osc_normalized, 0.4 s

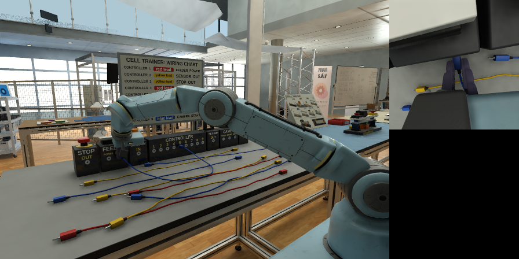R 706 398 62, 44 0 -90, 0 -100 0, 12. Base. Camera -112 616 293, 81 -56 -17, -57 -82 -1

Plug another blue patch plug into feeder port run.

[-0.014, 0.000, 0.000, 0.002, 0.005, -0.012, 1.00, 0.000, 0.000, 0.000]
